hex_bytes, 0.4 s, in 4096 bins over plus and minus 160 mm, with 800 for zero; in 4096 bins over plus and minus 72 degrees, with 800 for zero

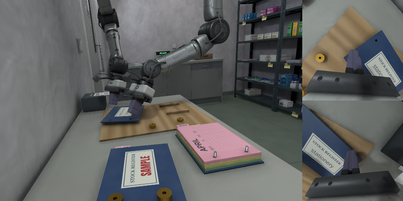R -195 214 852, -20 94 -27, -76 2 64, 0. L -84 211 678, -43 82 -38, -67 -1 74, 0. Base. Camera 1119, -2 25 97, 100 7 0

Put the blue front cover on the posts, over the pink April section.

97C7988238D18AC6F5FFF6F387C6D78D3844685FEA800800800
